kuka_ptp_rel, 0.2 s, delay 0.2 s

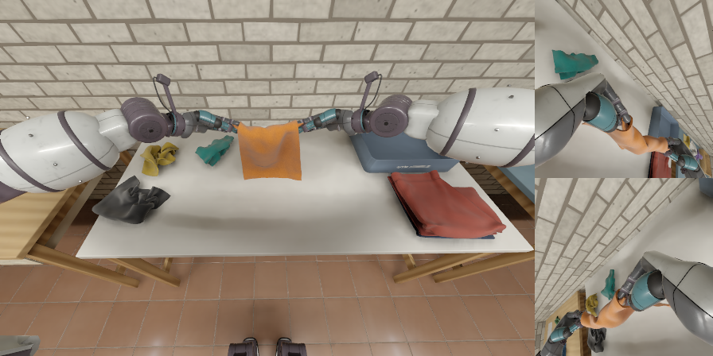R joints 107 64 -105 116 87 -20 107, 678 -103 1100, 0 97 -26, 80 -15 -58, 0, tips 7 55 150, 27 58 153, 9 57 78. L joints 74 63 -66 119 70 -35 117, 677 102 1101, 9 -96 -26, -79 -22 57, 0, tips 8 -61 148, 28 -53 149, 9 -57 78. Torso joints 516. Base. Head 0 52. Camera 164 0 1482, 62 0 -79, 0 -100 0

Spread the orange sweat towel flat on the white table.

; hold
